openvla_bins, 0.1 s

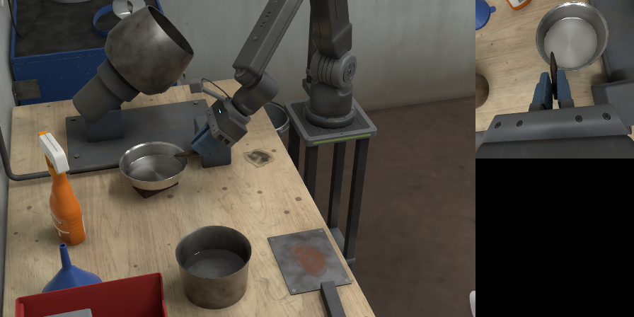R -78 -27 1435, -70 65 30, -19 -57 80, 11. Camera 1835, -1 -81 -58

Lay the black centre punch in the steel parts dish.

113 127 131 128 131 131 0
